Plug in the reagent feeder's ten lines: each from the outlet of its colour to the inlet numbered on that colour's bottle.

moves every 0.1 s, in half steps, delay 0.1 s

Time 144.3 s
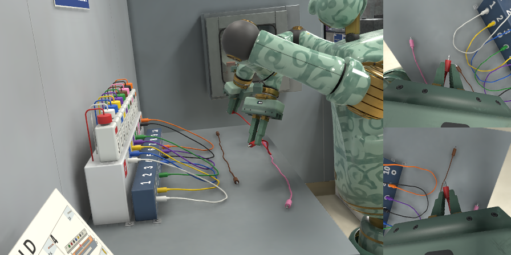C514 R529588648468588535582507557013e601526676 L537588542466588467426496567012e529512501

R474486391495468503500 L467484470499524502500
R474490391495470503500 L464486472499522502500
R472494391497472503500 L462486473501520502500
R472496391497474503500 L460490470501520502500
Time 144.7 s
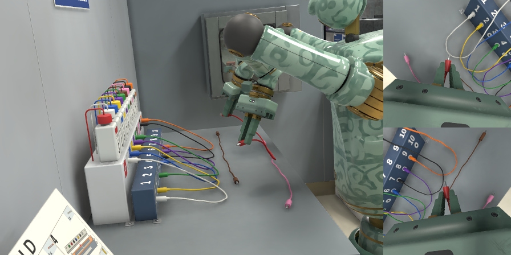C514 R523585625460588525567509574013e588521669 L529585536459587474439495579012e530508489

R472500391496474501500 L458492470502520501500
R473502393496476501500 L458492472502518501500
R471504393497478503500 L458492472499516502500
R471506393497480503500 L455494473499516502500
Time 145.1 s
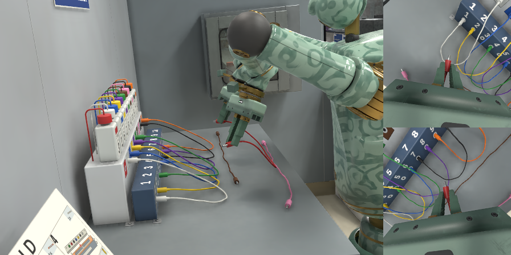C514 R517585602455588516552511585013e574520658 L520583530456587481451494587012e531507476

R471508393497480503500 L455496473501516502500
R471512393498480501500 L454498473501514502500
R471514393498482501500 L452498472502514501500
R469516394497482503500 L450498472500514500500
